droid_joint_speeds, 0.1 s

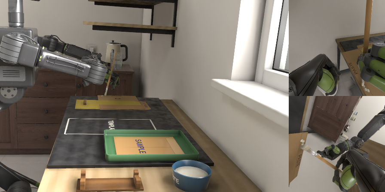R joints 74 -3 -91 93 3 -46 -8, 488 257 140, 94 23 -24, -25 97 -6, 0, tips 16 36 106, 19 54 108, 6 45 63, -11 43 56, -22 42 51. L joints 79 75 -95 95 116 -31 9, 505 311 43, -5 -57 -82, -100 7 1, 0, tips 21 -44 80, 17 -47 124, 6 -44 74, -10 -40 66, -22 -39 60. Torso joints 320. Base. Camera 216 -1454 413, 26 94 -22, 97 -25 6

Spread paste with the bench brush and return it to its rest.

[0.01, -0.05, 0.03, -0.31, -0.04, 0.12, -0.03, 1.00, 0.000, 0.000, 0.000, 0.000, 0.000, 0.000, 0.000, 0.000, 0.000, 0.000, 0.000, 0.000, 0.000, 0.000, 0.000, 0.00, 0.00, 0.00, 0.00, 0.00, 0.00, 0.00, 1.00, 0.000, 0.000, 0.000, 0.000, 0.000, 0.000, 0.000, 0.000, 0.000, 0.000, 0.000, 0.000, 0.000, 0.000, 0.000, 0.000, 0.000, 0.000, 0.00]
